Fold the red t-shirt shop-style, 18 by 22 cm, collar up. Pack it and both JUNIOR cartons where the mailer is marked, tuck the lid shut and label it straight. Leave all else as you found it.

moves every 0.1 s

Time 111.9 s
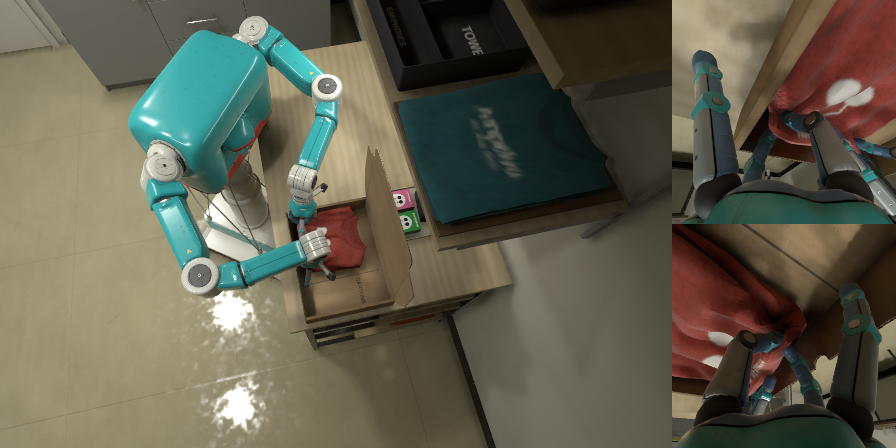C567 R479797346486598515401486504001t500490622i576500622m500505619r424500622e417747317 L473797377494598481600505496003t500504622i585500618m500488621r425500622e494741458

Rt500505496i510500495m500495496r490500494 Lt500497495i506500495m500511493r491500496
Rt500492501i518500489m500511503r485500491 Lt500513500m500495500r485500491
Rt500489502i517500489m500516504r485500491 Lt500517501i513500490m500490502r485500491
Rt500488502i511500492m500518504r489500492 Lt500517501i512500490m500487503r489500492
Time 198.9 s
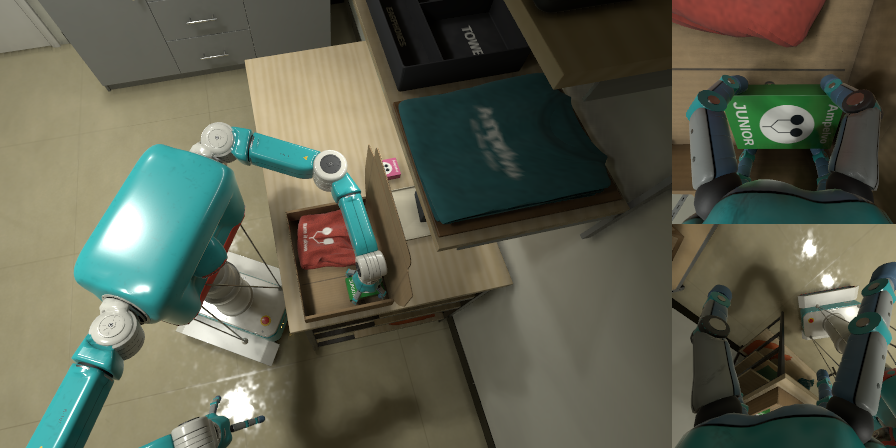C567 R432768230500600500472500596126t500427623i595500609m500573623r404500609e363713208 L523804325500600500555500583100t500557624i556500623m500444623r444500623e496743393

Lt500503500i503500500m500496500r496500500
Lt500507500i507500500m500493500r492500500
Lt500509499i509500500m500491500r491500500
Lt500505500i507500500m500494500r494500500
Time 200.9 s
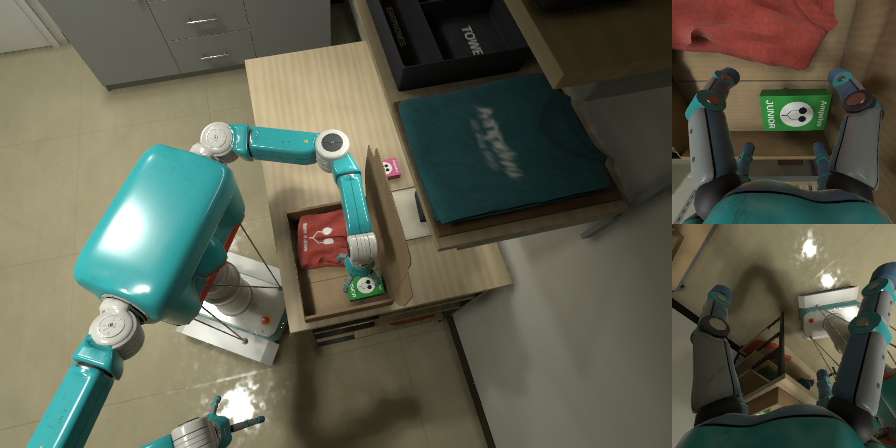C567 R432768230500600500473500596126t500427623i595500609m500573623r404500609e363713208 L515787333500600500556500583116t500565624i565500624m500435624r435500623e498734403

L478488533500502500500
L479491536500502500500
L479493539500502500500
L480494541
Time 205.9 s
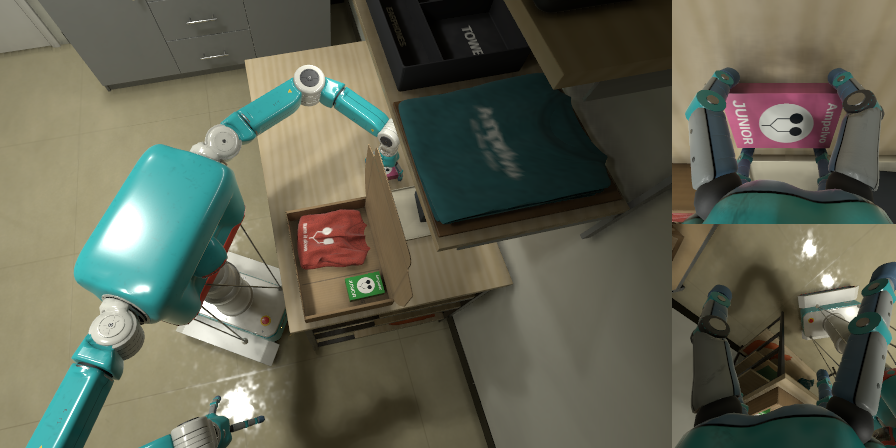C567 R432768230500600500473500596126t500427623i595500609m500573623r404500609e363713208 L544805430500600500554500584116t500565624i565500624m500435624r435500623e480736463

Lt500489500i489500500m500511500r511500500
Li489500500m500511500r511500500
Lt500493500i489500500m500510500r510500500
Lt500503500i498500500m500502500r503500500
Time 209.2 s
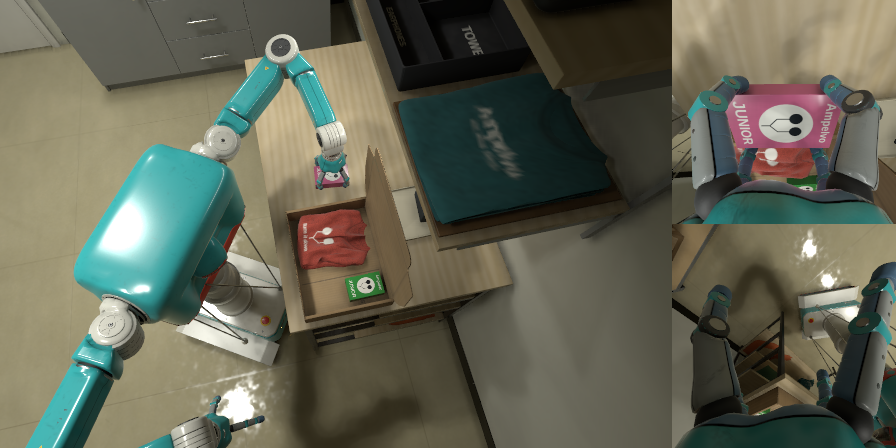C567 R432768230500600500473500596126t500427623i595500609m500573623r404500609e363713208 L497782409500600500564500577098t500556624i555500624m500445624r446500624e465721474

L490498459i484504500m501514500r514504500
L492499457t500491500i484504500m501514500r514504500
L494499455500499500500i484504500m501514500r514504500
L496499454i484504500m501513500r514504500
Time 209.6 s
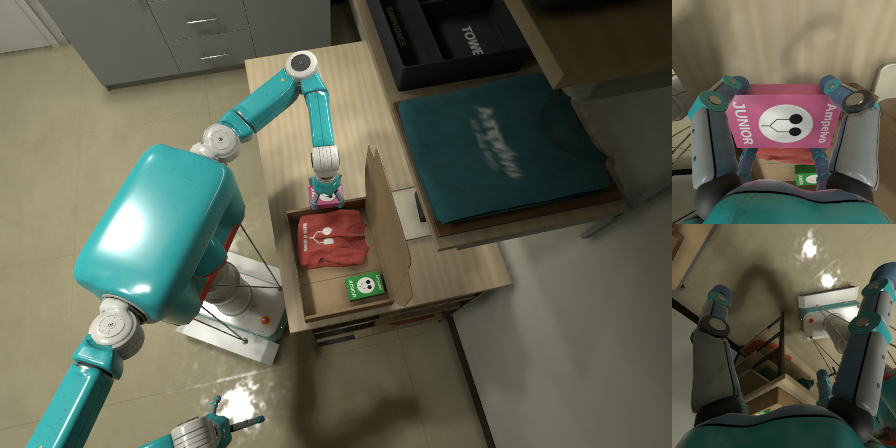C567 R432768230500600500473500596126t500427623i595500609m500573623r404500609e363713208 L493782390500600500564500577097t500556624i555500624m500445624r446500624e480725462

L497498453499499500500i484504500m501513500r514504500
L497498453499499500500t500491501i484504500m501513500r514504500
L498499453i484505500m501513500r514505500
L498499453500499499500i484505500m501513500r514505500
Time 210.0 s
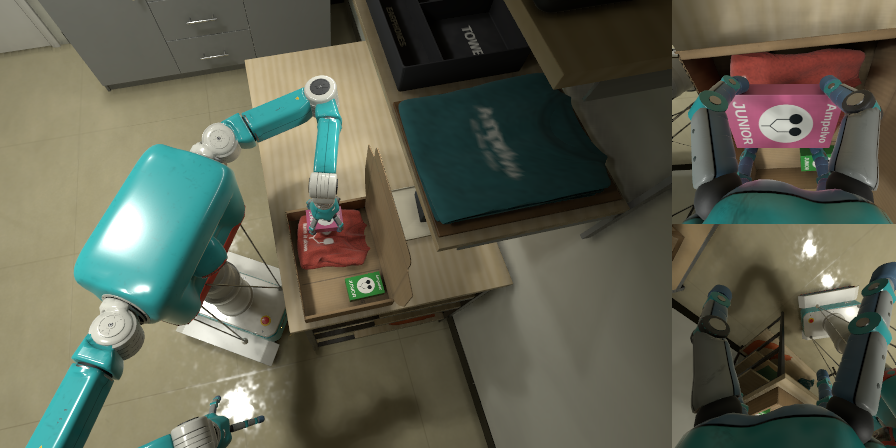C567 R432768230500600500473500596126t500427623i595500609m500573623r404500609e363713208 L492782372499600500563501578097t500556624i555500624m500445624r446500624e492730443

L499499454500498499500i484505500m501513500r514505500
L499499453499497500500i484505500m501513500r514505500e513502454
Re500500500 L499500453499497500500i484505500m501513500r514505500e509500453
L500501453i484505500m501513500r514505500
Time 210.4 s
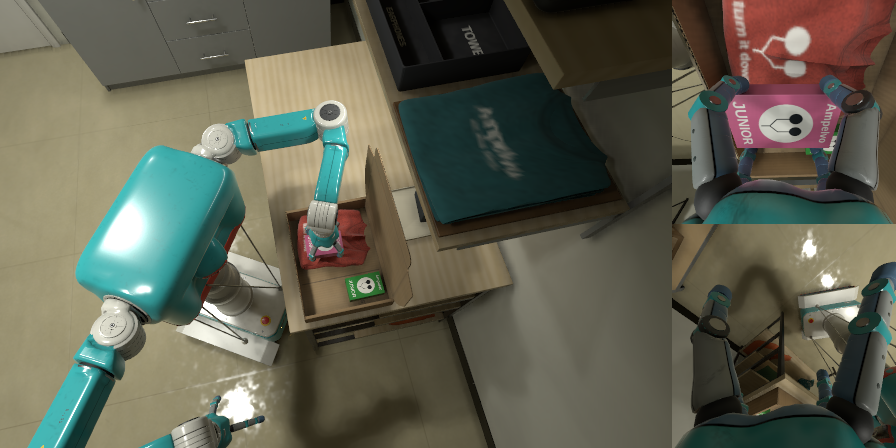C567 R432768230500600500473500596126t500427623i595500609m500573623r404500609e363713208 L492783349499600500560500580097t500556624i555500624m500445624r446500624e498731422

L501501453499498499500t500490500i484505500m501513500r514505500
L501504457500497500500i484505500m501512500r514505500
L502503460i484505500m501512500r514505500
L503508465499498500500i484505500m501512500r514505500
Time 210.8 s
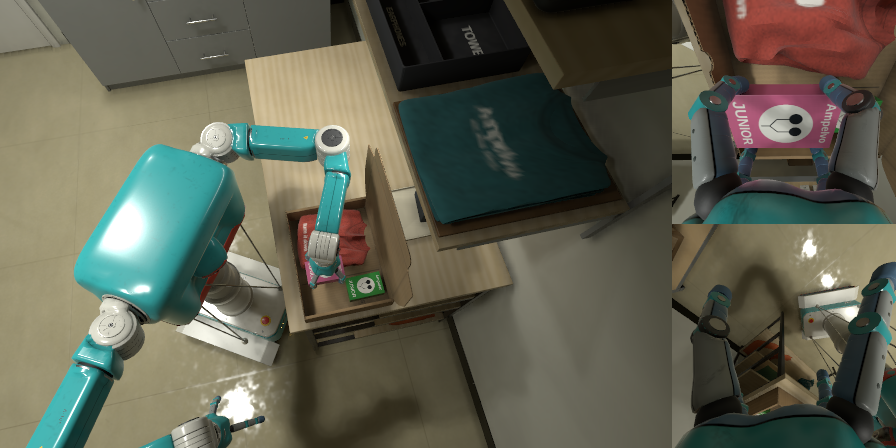C567 R432768230500600500473500596126t500427623i595500609m500573623r404500609e363713208 L492784330499600501557500582097t500556624i555500624m500445624r446500624e498732403

L503517469i484505500m501513500r514505500
L503522476499499499500i484505500m501513500r514505500
L502523486i484505500m501512500r514505500
L501522494500499500500i484505500m501512500r514505500
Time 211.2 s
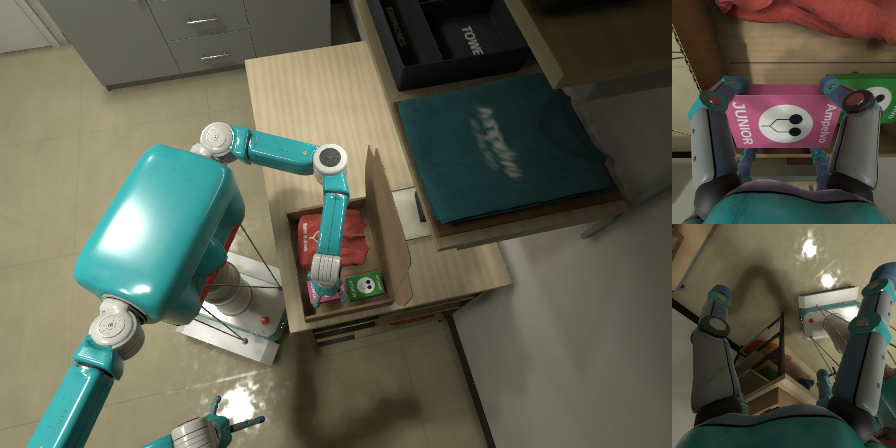C567 R432768230500600500473500596126t500427623i595500609m500573623r404500609e363713208 L494793319500600500556500583097t500556624i555500624m500445624r446500624e496737393

L500520498i484505500m501512500r514505500
L500517499i484505500m501512501r514505500
L500514500i484506500m501512501r514506500
L500510501i484506500m501512501r514506500
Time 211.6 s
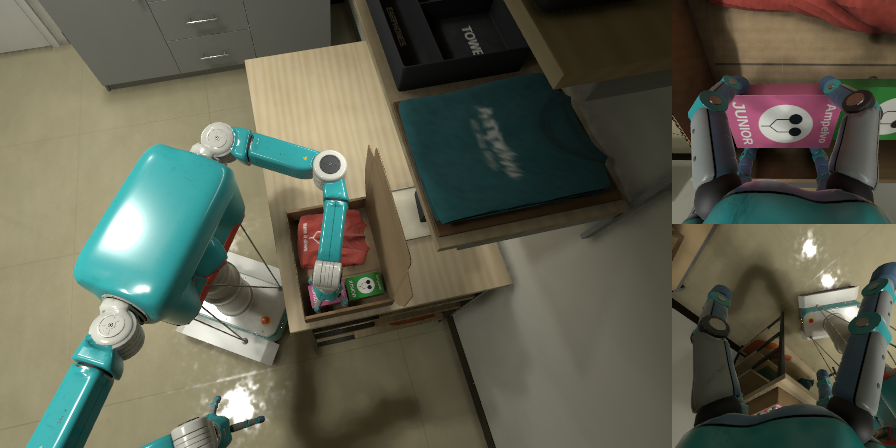C567 R432768230500600500473500596126t500427623i595500609m500573623r404500609e363713208 L494801319499600500555500583097t500556624i555500624m500445624r446500624e496742392

L500506501i484506500m501512500r514506500
Li484506500m501512500r514506500
L499500500i484506500m501512500r514506500
Li484506500m501512500r514506500
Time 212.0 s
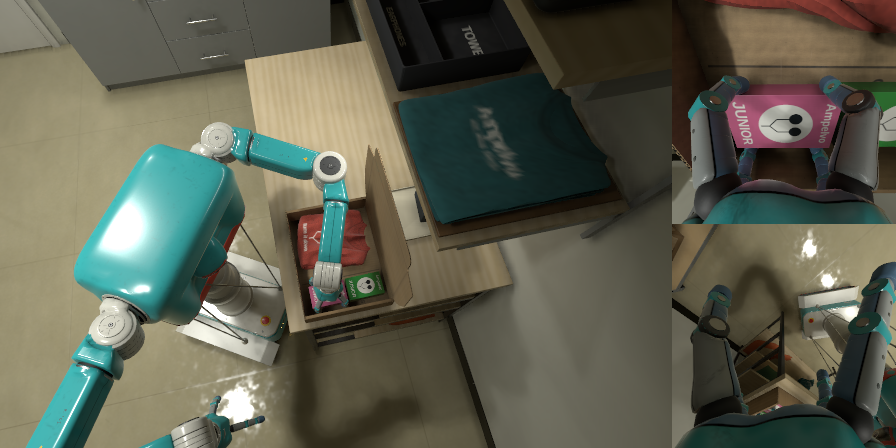C567 R432768230500600500473500596126t500427623i595500609m500573623r404500609e363713208 L494804319500600500555500583097t500556624i555500624m500445624r446500624e496743392

Li484506500m501512500r514506500
Lt500490501i484506500m501512500r514506500
Lt500495500i492503500m501506500r507503500
Lt500500499i500500501m500500501r500500501
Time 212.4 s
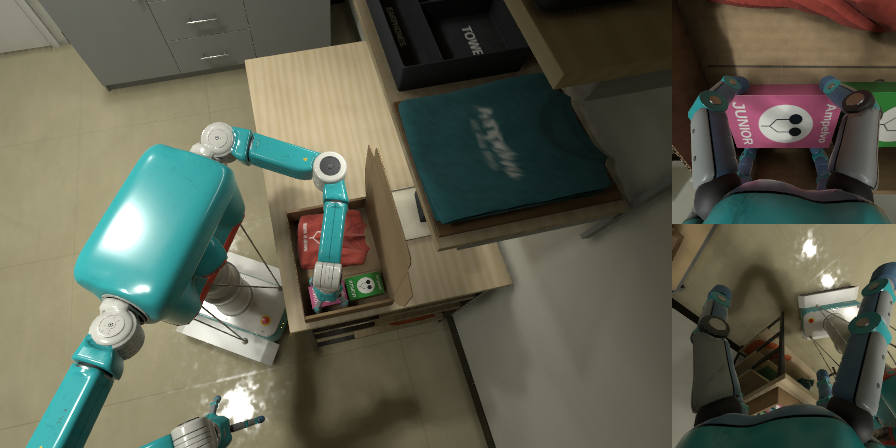C567 R432768230500600500473500596126t500427623i595500609m500573623r404500609e363713208 L494804319500600500555500583098t500556624i555500624m500445624r446500624e496743392

Lt500502500i502500500m500499500r499500500
Lt500503500i503500500m500497500r498500500
Lt500504501i503500500m500497500r497500500
Lt500507500i507500500m500492500r492500500
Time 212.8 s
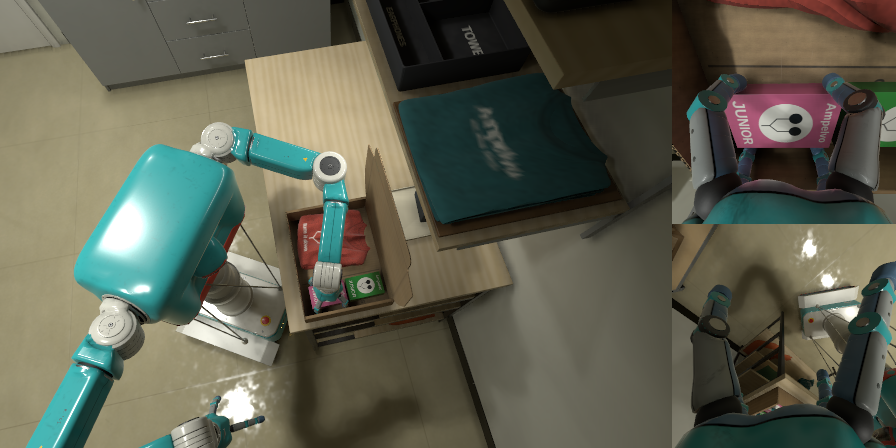C567 R432768230500600500473500596126t500427623i595500609m500573623r404500609e363713208 L494804319500600500555500583103t500559624i558500624m500442624r443500624e496743392

Lt500507499i508500499m500491499r491500499
Lt500504499i505500499m500495499r494500499
hold
Lt500499500
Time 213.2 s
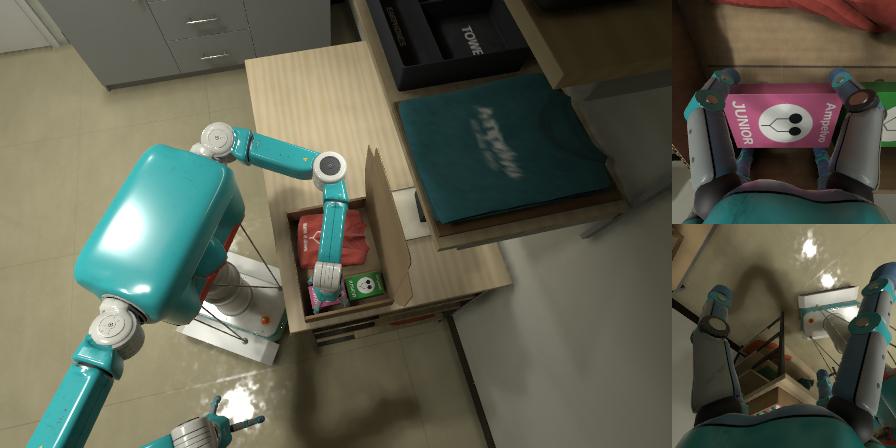C567 R432768230500600500473500596126t500427623i595500609m500573623r404500609e363713208 L494804319500600500555500583117t500565623i565500623m500435623r435500623e496743392

hold
hold
hold
L499491501
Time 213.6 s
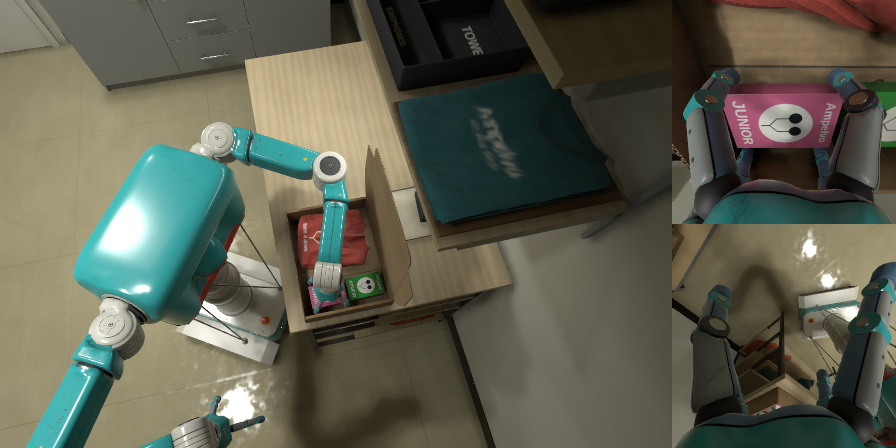C567 R432768230500600500473500596126t500427623i595500609m500573623r404500609e363713208 L494804319500600500555500583116t500565623i565500623m500435623r435500623e496743392

L499483501
L500474500
L500469501
L499466503
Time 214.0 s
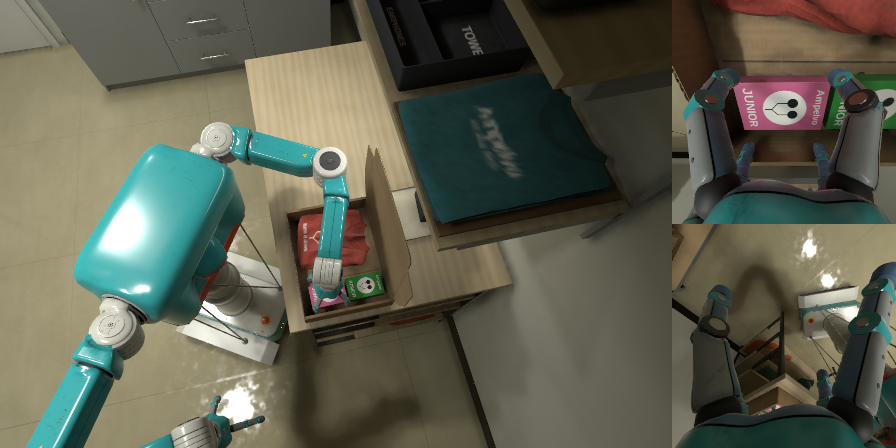C567 R432768230500600500473500596126t500427623i595500609m500573623r404500609e363713208 L494796319500600500555500583116t500565623i565500623m500435623r435500623e496738392

L499467505
L499473506
L499480505
L500489503
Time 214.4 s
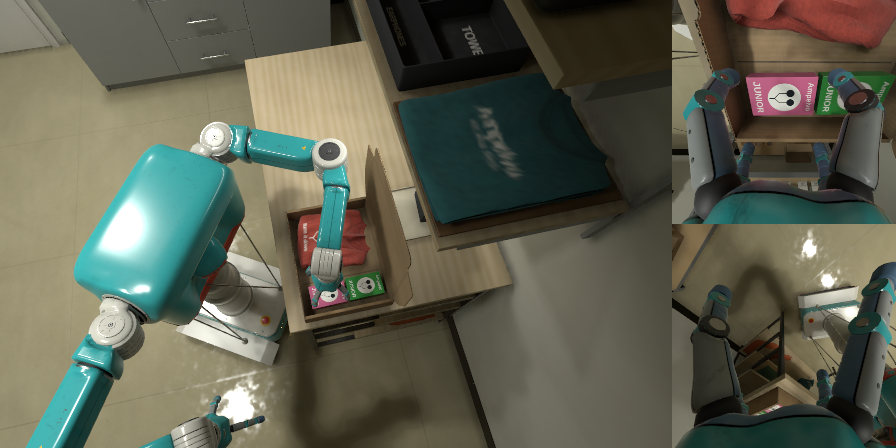C567 R432768230500600500473500596126t500427623i595500609m500573623r404500609e363713208 L494783321500600500555500583116t500565623i565500623m500435623r435500623e497732394

hold
L499498500
hold
hold
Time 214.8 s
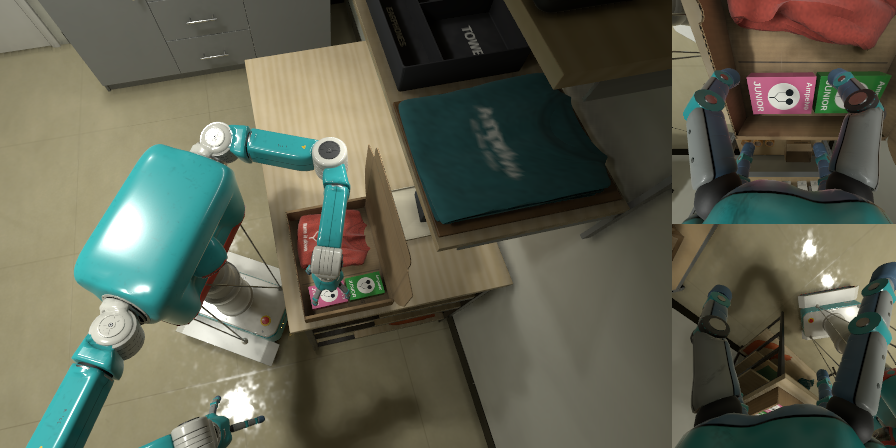C567 R432768230500600500473500596126t500427623i595500609m500573623r404500609e363713208 L494782321500600500555500583116t500565623i565500623m500435623r435500623e497731394

Lt500501500i505500499m500499500r495500499
Lt500504500i514500496m500496500r484500495
Lt500507500i525500490m500494500r478500492
Lt500507500i526500488m500493500r474500488
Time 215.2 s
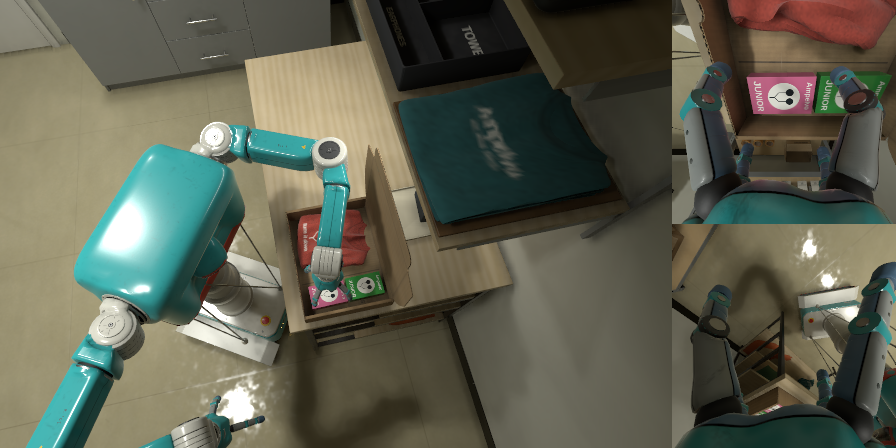C567 R432768230500600500473500596126t500427623i595500609m500573623r404500609e363713208 L494782321500600500555500583123t500568623i576500620m500432623r423500620e497731394

Li519500489r481500489
Li510500493m500498500
Lr495500496
hold
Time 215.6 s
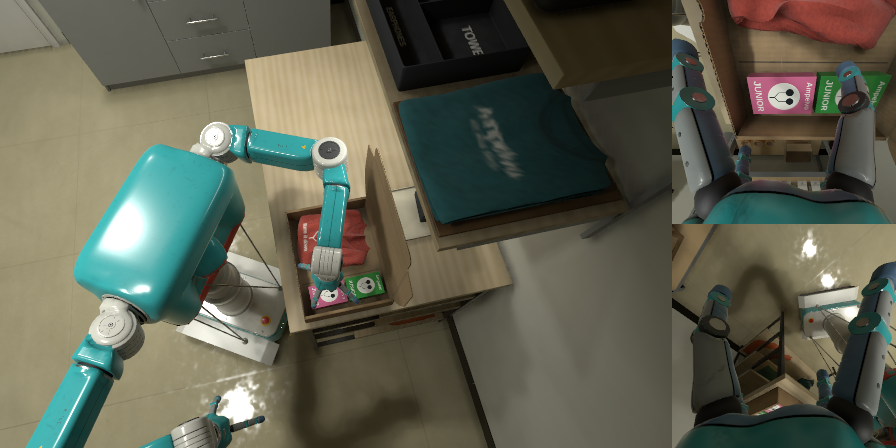C567 R432768230500600500473500596126t500427623i595500609m500573623r404500609e363713208 L494782321500600500555500583126t500573623i595500610m500427623r404500609e497731394

Li501500499 B500500501
Li501500499 B500500507
B500500520
L499499501 B500500535
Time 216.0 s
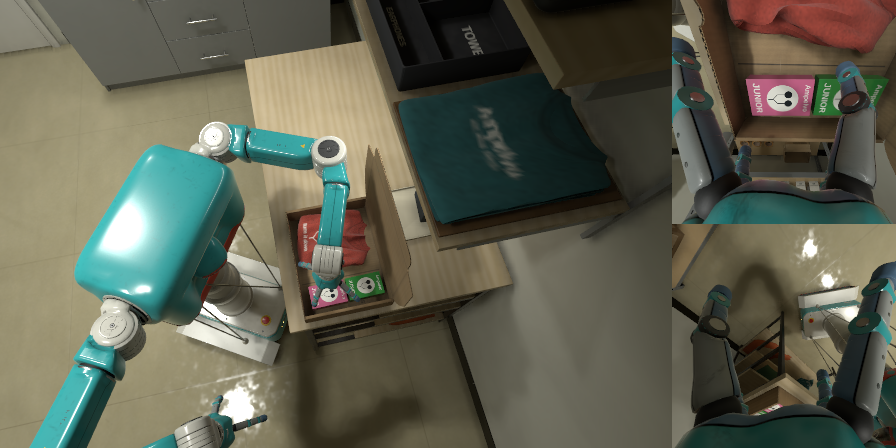C567 R435768230500600500470500595126t500427623i595500609m500573623r404500609e366713207 L495782323500600500553500585126t500573623i596500609m500427623r404500608e495731397

R500498501 L499499502 B500501548
R501499501 B500503558
L501499501 B500504567
R500499501 B500506571
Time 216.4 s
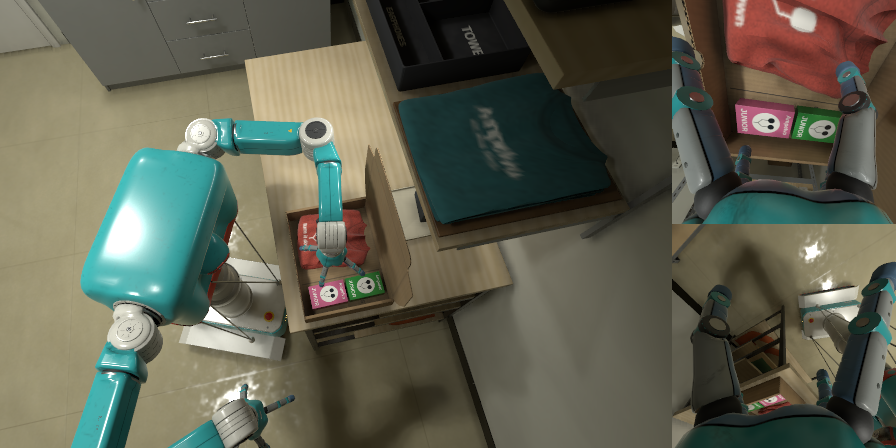C567 R451768237500600500457500590126t500427623i595500609m500573623r404500609e390713204 L497782338500600500541500591126t500573623i596500608m500427623r404500608e486731413

B500509572
B500511569
B499513563
B499516554
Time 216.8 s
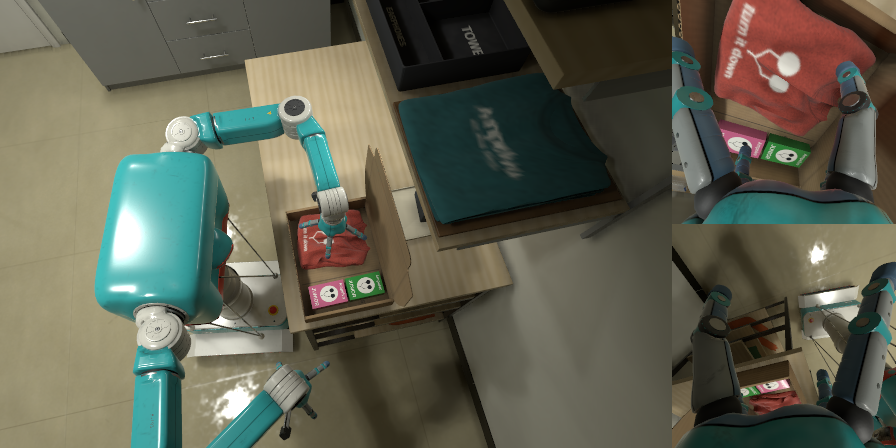C567 R477768254500600500437500578126t500427623i595500609m500573623r404500609e423713206 L498782363500600500518500598126t500573623i596500608m500427623r404500608e471731431

B498518545
B497521532
B496522522
R497498499 B497523512
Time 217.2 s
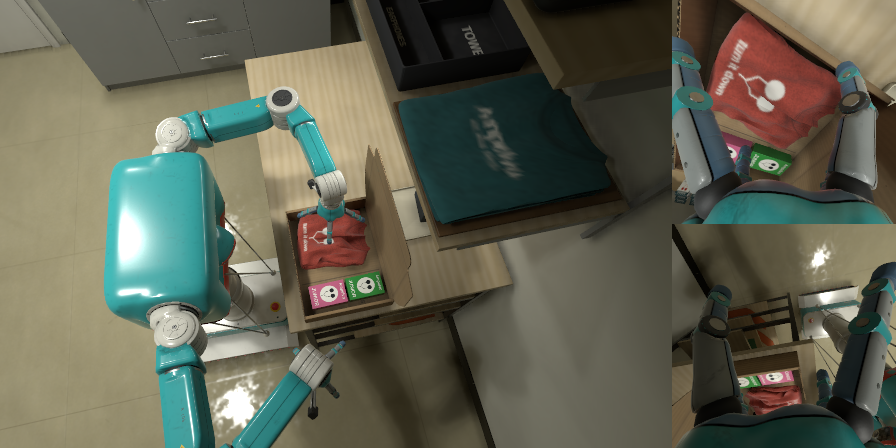C567 R487768262500600500430500571126t500427623i595500609m500573623r404500609e437713209 L497782372500600500509500600126t500573623i596500608m500427623r404500608e464731438

L498498499
hold
hold
hold
